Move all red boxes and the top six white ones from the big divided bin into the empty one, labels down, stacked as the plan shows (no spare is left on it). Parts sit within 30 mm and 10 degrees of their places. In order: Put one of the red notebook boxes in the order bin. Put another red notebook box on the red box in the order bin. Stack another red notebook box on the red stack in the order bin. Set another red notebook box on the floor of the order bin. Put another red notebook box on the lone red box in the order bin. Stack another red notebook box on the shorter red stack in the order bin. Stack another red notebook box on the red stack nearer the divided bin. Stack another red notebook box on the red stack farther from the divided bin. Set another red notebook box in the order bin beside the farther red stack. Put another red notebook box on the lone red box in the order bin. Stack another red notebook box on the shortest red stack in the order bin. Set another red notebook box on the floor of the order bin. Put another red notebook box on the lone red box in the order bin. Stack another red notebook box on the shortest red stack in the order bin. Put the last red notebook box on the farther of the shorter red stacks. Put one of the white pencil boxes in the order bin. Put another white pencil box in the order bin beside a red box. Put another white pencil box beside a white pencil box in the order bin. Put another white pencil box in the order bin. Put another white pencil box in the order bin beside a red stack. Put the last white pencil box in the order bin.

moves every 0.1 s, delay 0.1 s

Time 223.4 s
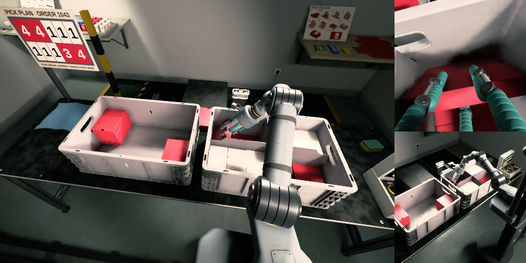C549 R537684409441580511476470592046e567590356 E510549

R503491499
R505481499
R505474499
R504470499
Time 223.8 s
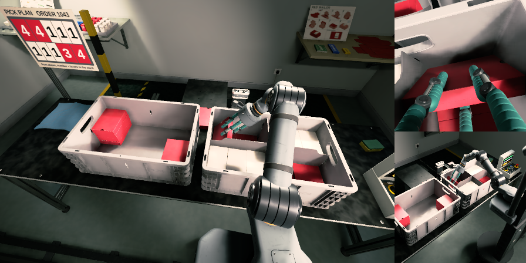C549 R539679409442581511476471592045e567587355 E510549

R503463500
R502455500
R502449500
R501446500
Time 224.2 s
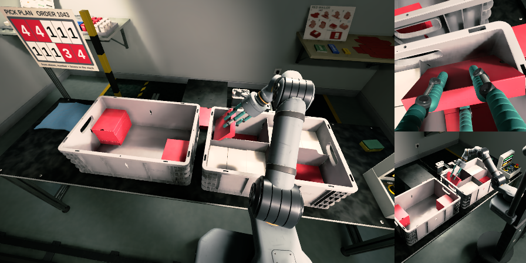C549 R540662408443581511475471592045e567578350 E510549

R501445500
R499446501
R490451502
R476459504500499501500
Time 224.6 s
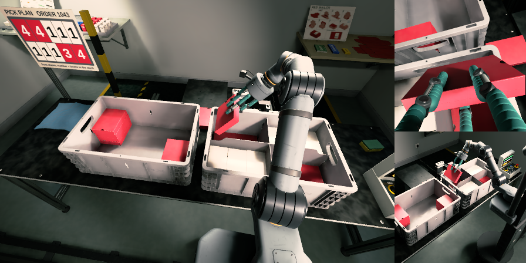C549 R540639408443581510475471592045e566570345 E510549

R462476506
R455493507500498500500
R460501506
R472501505
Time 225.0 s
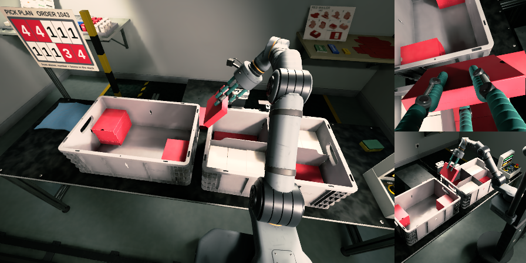C549 R524631411443581508473472592045e559569346 E510549

R486500503501500501500
hold
hold
hold
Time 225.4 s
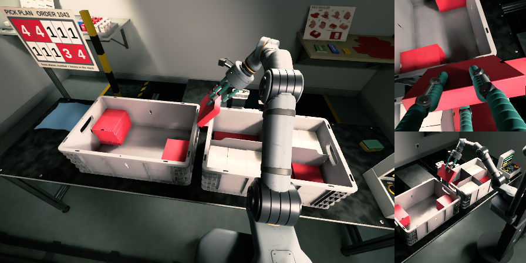C549 R518631412442581509473471592045e554569347 E510549

B500501500
B500505500
B500513500
B499522500
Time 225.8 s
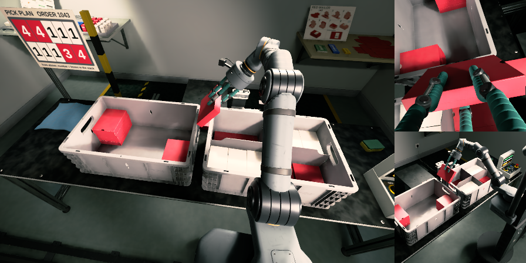C549 R518631412442581509473471592045e554569347 E510549

B498532500
B499541500
B499548500
B498554500
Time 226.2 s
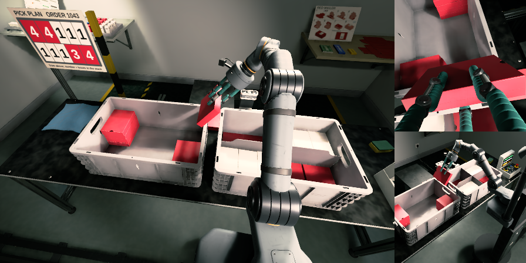C549 R518631412442581509473470592045e556569347 E510549

B497559501
B497564501
B498567500
B498569500
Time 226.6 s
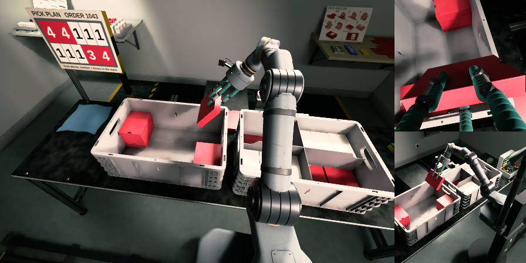C549 R518631412442581509473470592045e558569347 E510549

B497569500
B497569500
B498567500
B498563500
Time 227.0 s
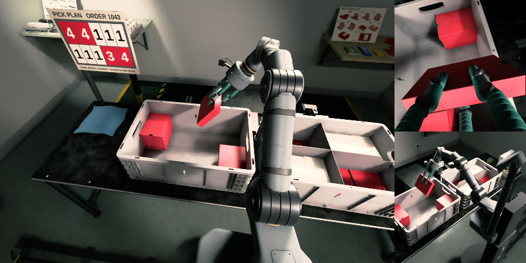C549 R519631412442581509473471592045e558569347 E510549

B497559500
B498553501
B499546501
B498539500
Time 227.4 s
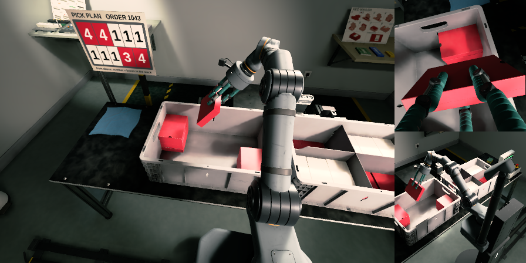C549 R519631412442581509473471592045e557569347 E510549

B498531500
R502498498500500501500 B500522500
B500512500
hold
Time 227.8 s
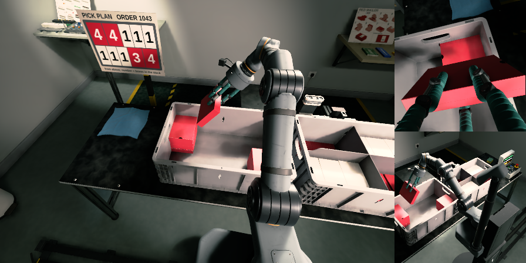C549 R519631412442581509473471592045e555569347 E510549

hold
hold
hold
hold
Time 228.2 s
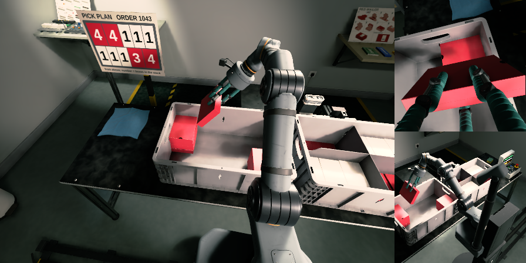C549 R519631412442581509473471592045e554569347 E510549

hold
R500499500
hold
hold
hold
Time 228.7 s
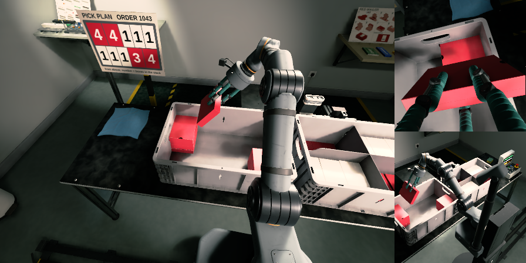C549 R519631412442581509473471592045e554569347 E510549

R499514500
R498530501
R497542503500500500500
R498547504
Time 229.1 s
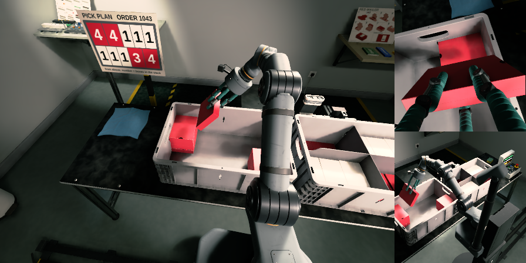C549 R518640412442581509473471592045e554571348 E510549

R498550504
R499550505
R500550503
R499550501
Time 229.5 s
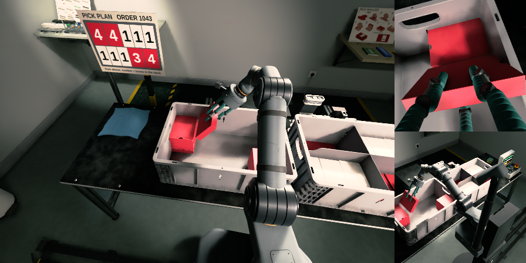C549 R517661414442581508473471592045e553579353 E510549

R499544500
R498537499
R499529499
R499522500
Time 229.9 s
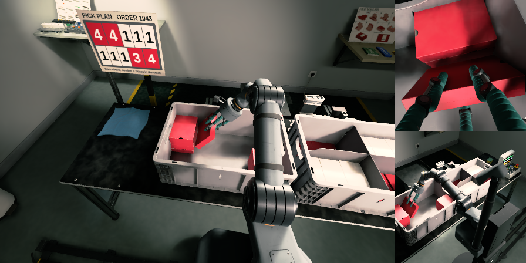C549 R516680414442581509473471592045e553589358 E510549

R499518500
R498518500
R498518500
R499516500
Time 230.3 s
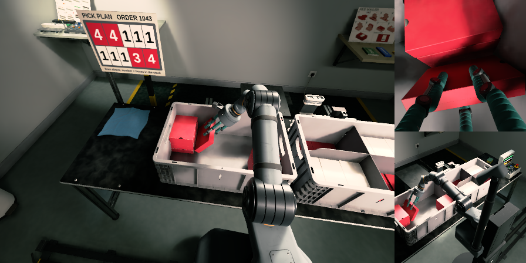C549 R515688414442581509473471592045e553595360 E510549

R499509500
hold
hold
R501500500500500499540
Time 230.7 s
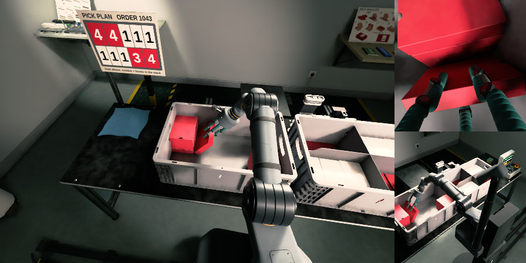C549 R515692415442581509473471592045e553598361 E510549

R501500500500500499540
R502501499500500499540
R502501499500500498540
R502501499500500498540
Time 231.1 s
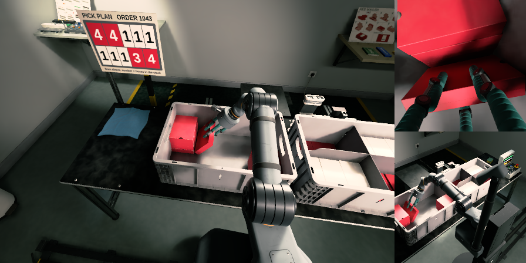C549 R516692414443582509473471592049e552597361 E510549

R501500500500500499540
R501501500499500499540
R502501500499500498540
R501503500500500497540
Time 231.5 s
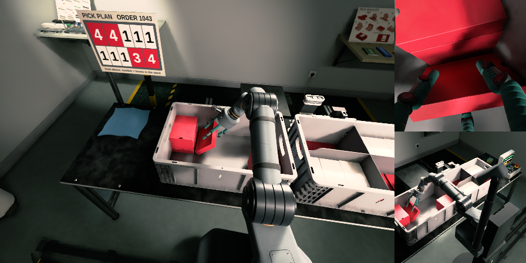C549 R516692414445583508472472592081e552597360 E510549

R501507500500500495540
R500511500499500495534
R500514500499500495500
R500517500500500494500
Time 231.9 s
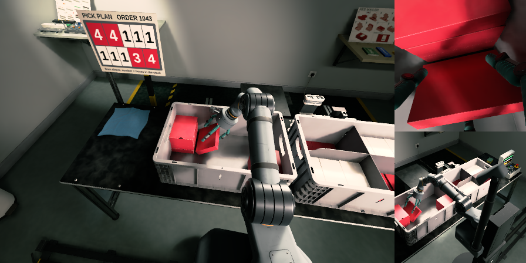C549 R517696414450586507471475592116e550598361 E510549

R498519500500500495500
R495520500
R495519501500500499500
R499512501500500499500
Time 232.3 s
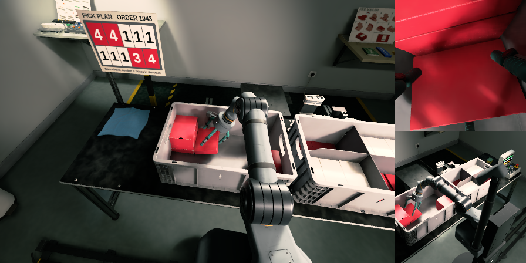C549 R515704414455589507469477592128e547603362 E510549

R502504500
R505500499
R506499499
R509499499
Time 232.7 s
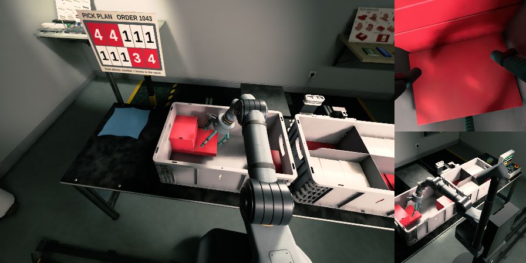C549 R517707414456589507469477592128e547605362 E510549

R511498499
R513494498
R513488498
R510479497500500499500
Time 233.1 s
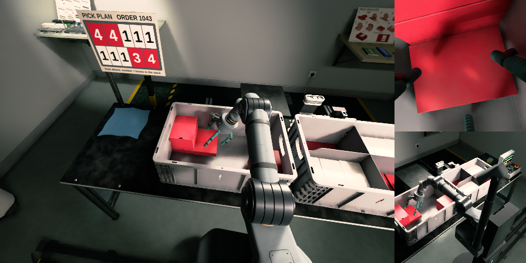C549 R521705414456589507469477592128e550604362 E510549

R506470497500500498500
R504460496499500497500
R505454495499500497500
R507451494499499497500
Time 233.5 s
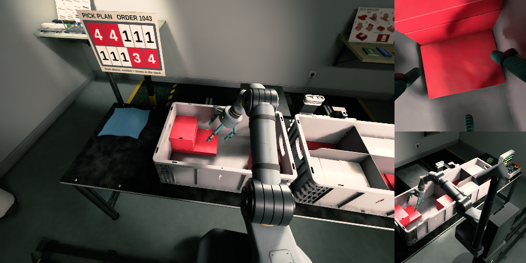C549 R524690412458591508469478592128e551592359 E510549

R507451494498499497500
R506451494498500497500
R506451495499500497500
R507451494499499497500
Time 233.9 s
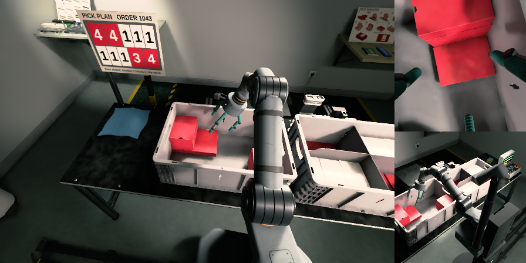C549 R527669410462592507468480593128e550578353 E510549

R511452495
R521459496499500499500
R533469496499501501500
R540481497499501504500
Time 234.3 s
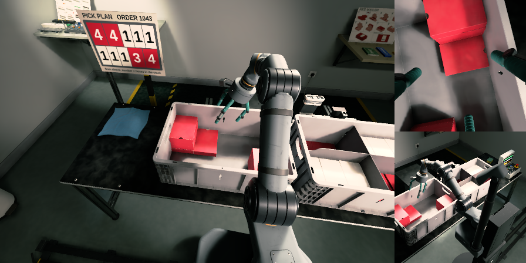C549 R534650407465593507467481593128e552568346 E510549

R543490498500501505500
R535495499500501504500
R525496499500501503500
R512498499
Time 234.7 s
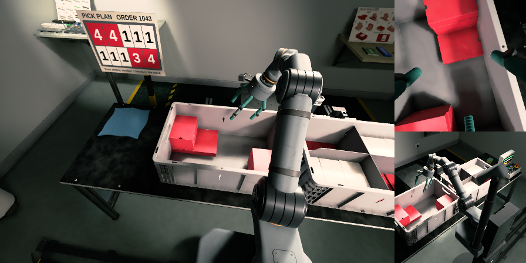C549 R550646406459591508470479593128e564569345 E510549

hold
hold
hold
B500495500
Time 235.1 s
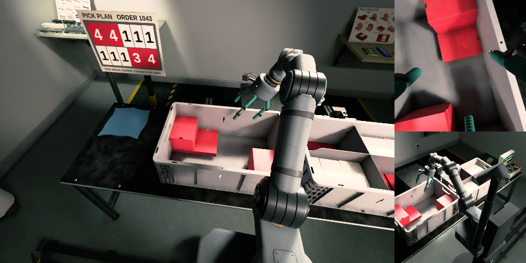C549 R552645406459591508471479593128e567569345 E510549

B501487500
B501477500
B501467500
R502500499 B502458500
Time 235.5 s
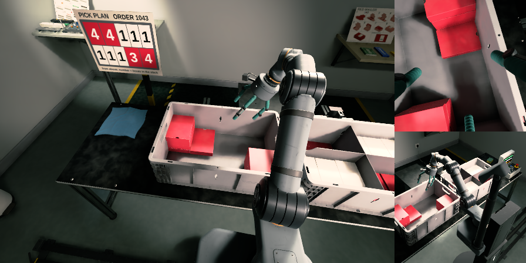C549 R552645406459591508470479593128e565569345 E510549

B502451500
B502445500
B502440500
B502436500
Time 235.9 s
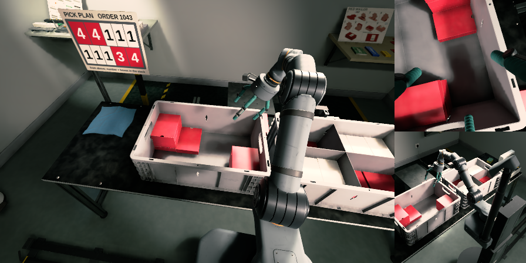C549 R552645406459591508471479593128e564569345 E510549

B502433500
B503431500
B503431500
B502432500
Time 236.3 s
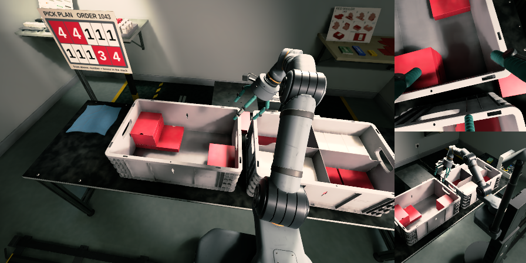C549 R552645406459591508471479593128e563569345 E510549

B502434500
B502438500
B502444500
B502450499
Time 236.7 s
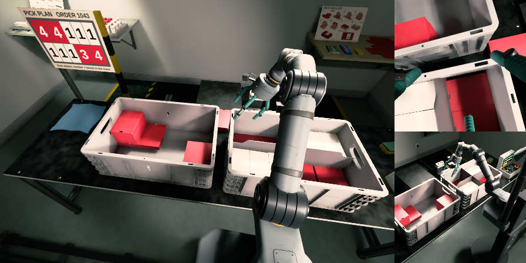C549 R552645406459591508471479593128e563569345 E510549

B502457500
B501465500
B501475500
B501484500
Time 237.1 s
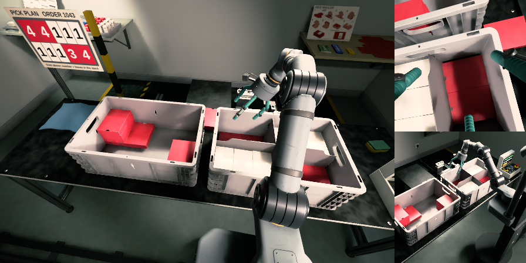C549 R552646406458591508471479593128e565569345 E510549

B500493500
hold
hold
hold
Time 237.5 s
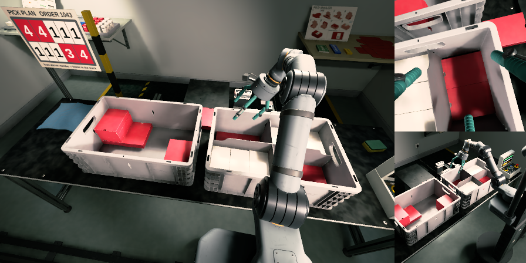C549 R552645406459591508471479593128e567569345 E510549

hold
hold
hold
hold
R503511500499500495460
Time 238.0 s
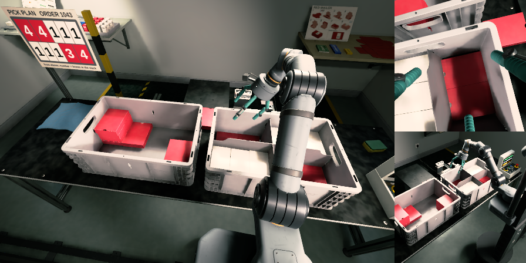C549 R552645406459591508471479593128e567569345 E510549

R505523499498500490460
R506533499498500486460
R508537499498500483460
R509539498497500482460
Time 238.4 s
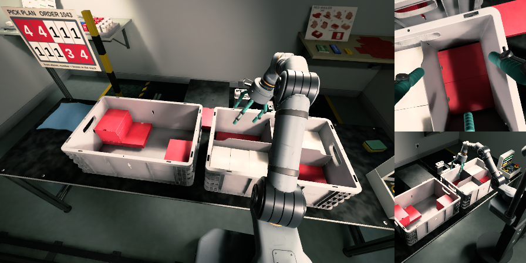C549 R554654406470595506468485594117e563570346 E510549

R509539498497500482465
R509540499498500482500
R509539499498499481500
R509539499498499481500
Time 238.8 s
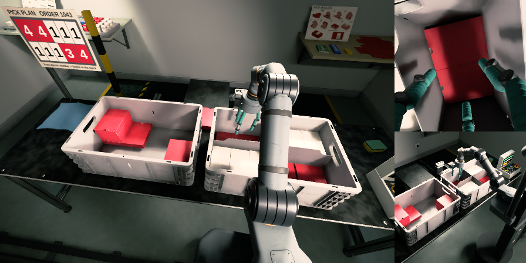C549 R558671405495600501466498594081e554575351 E510549

R508538499498500482500
R508537499498500483500
R508534499498500484500
R506530499498500488500
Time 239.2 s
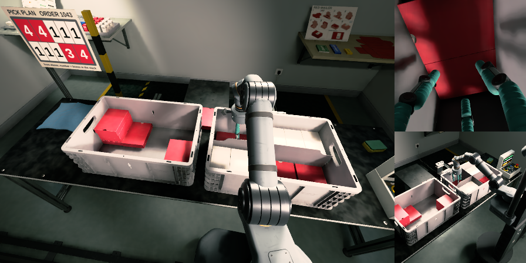C549 R562688404521598496467511594073e544586357 E510549

R503526500499500492500
R502522500
R501519500
R501511500
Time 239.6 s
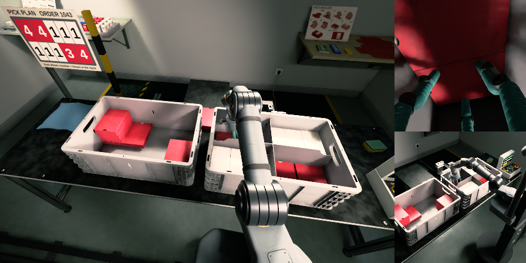C549 R564700404533594494469517593073e539597360 E510549

hold
hold
hold
R500501500
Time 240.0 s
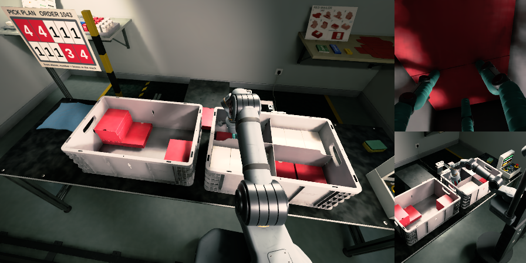C549 R564702404533594494469517593073e539598361 E510549

R502504500
R503506499
R503506499
hold
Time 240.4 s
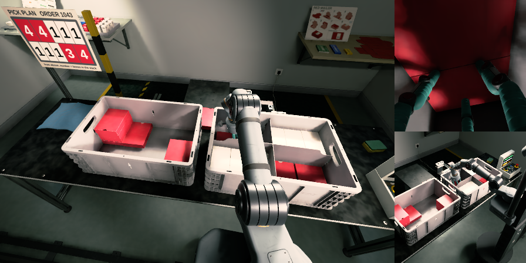C549 R564703404533594495469516594074e540599361 E510549

R503504500
R502503500
R500503500
R498504500
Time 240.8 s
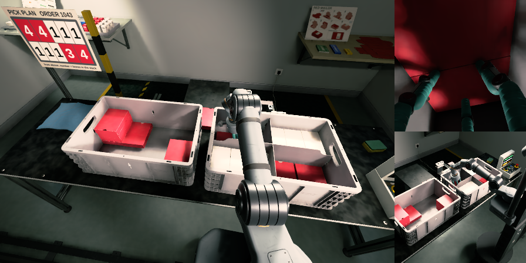C549 R564703404533594494469516594074e540599361 E510549

R496504501
R495504501
R493505502
R493505501
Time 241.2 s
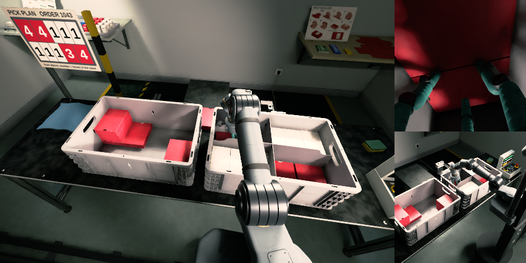C549 R563703405533594494469517594073e539599361 E510549

R493505501
R494505501
R494505501
hold
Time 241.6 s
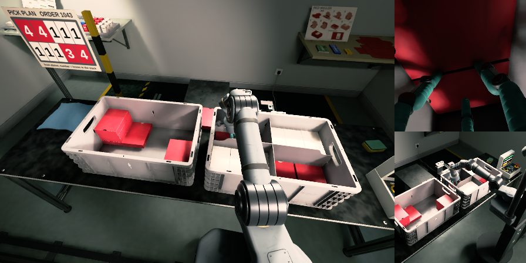C549 R561703405533594495469516594073e538600362 E510549

R496505500
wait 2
R498501501
R497501500
R501500499499499498500
R505500498
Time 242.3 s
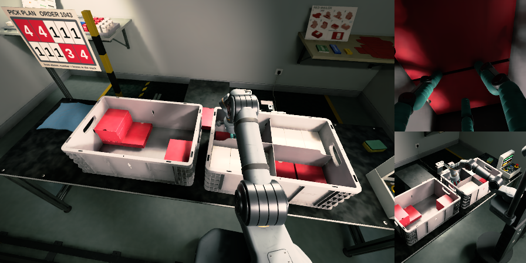C549 R561703405533594495469516594072e538599361 E510549

R506500498
hold
R502501500
hold
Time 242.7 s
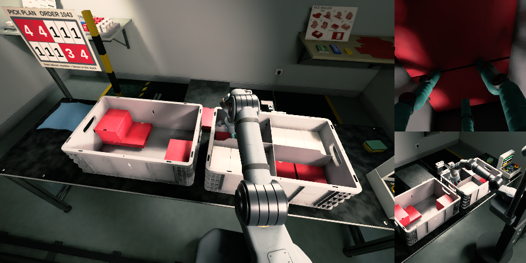C549 R563703404534594494468517593073e538599361 E510549

R501502500
R504503499
R507504498
R507503499
